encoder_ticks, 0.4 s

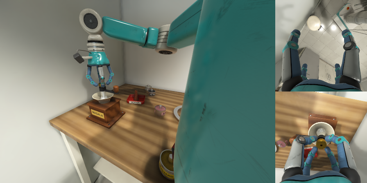R joints 55 64 -44 103 82 -100 79, 456 -330 1037, 0 0 -100, 85 -53 0, 33, tips 0 -23 123, 23 0 123, 0 23 123, -23 0 123. L joints 27 110 -12 111 -66 97 -66, 324 483 1190, 0 0 -100, 0 -100 0, 126, tips 0 73 123, 73 0 123, 0 -73 123, -73 0 123. Torso joints 525. Base. Head -59 22. Camera 124 -79 1156, 47 -79 -38, -86 -51 0
2679,2773,1544,3220,2986,909,2942,33,0,-23,123,23,0,123,0,23,123,-23,0,123,2359,3304,1914,3309,1302,3147,1293,126,0,73,123,73,0,123,0,-73,123,-73,0,123,525,0,0,2048,1376,2303

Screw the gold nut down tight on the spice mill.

2688,2782,1527,3221,2994,923,2376,33,0,-23,123,24,0,123,0,23,123,-23,0,123,2359,3305,1914,3310,1302,3146,1293,126,0,73,123,73,0,123,0,-73,123,-73,0,123,525,0,0,2048,1377,2304
